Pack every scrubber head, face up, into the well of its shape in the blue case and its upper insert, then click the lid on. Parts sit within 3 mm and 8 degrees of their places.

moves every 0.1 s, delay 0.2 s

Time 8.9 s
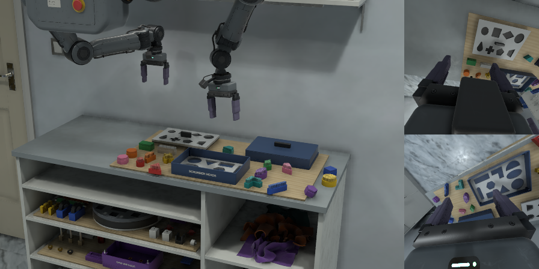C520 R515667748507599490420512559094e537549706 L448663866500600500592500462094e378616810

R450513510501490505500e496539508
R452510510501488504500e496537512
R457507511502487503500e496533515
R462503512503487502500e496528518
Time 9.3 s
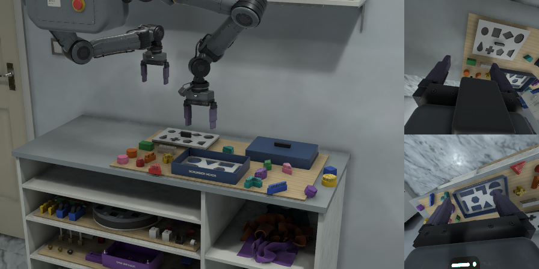C520 R495673749502600491414506550094e535563708 L448663867500600500592500462094e378616810

R466501512503487502500e497523520
R471500511503488501500e497519520
R477499509503489501500e496515518
R481498508502491501500e497513516
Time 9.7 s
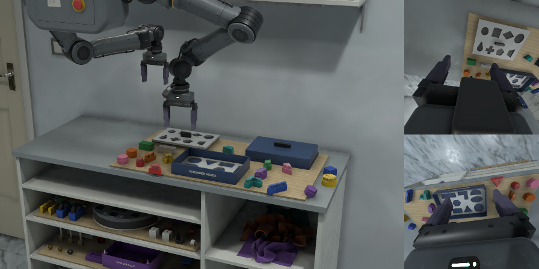C520 R476675755500600496405501530094e533577718 L448663866500600500592500462094e378616810

R486498506502493500500e498510514
R490499505502494500500e499505510
R494500503501496500500
hold
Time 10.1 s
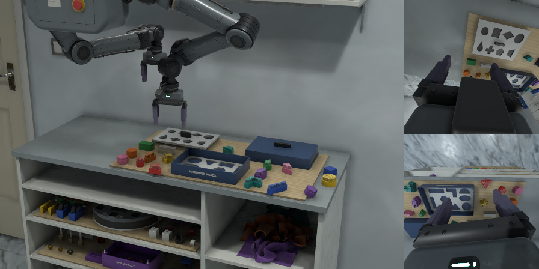C520 R469675758500600500401500517094e532582723 L448663867500600500592500462094e378616810

hold
hold
L493511495
L483522489500499500500
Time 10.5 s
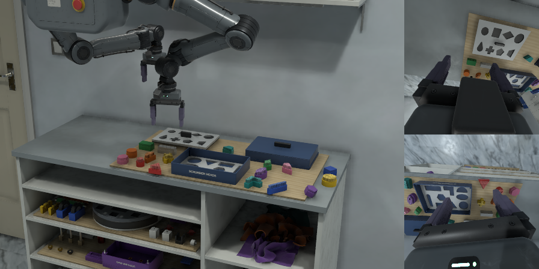C520 R468675759500600500401500514094e532582724 L448663866500600500592500462094e378616810

R499500499 L469526481500497500500
L458524475500497500500
L450521470500497500500
L448517467500496500500
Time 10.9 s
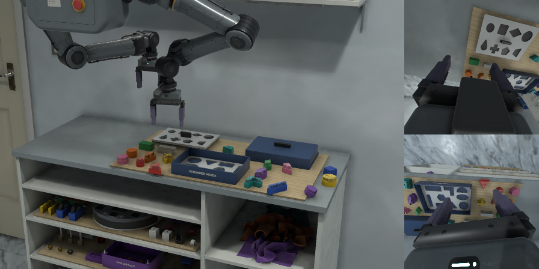C520 R468675759500600500401500514094e532582724 L438672860500600500593500464094e366624802

L447513467500496500500
L447509468500496500500
L447505468499496501500
L448502467499496501500
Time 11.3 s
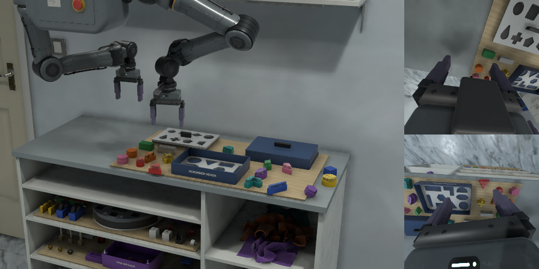C520 R468675758500600500401500514094e532582724 L415679846501600500595500469094e343630786

L448499468500496500500
L447497468500496500500
L447496467500496501500
L448495468500496501500
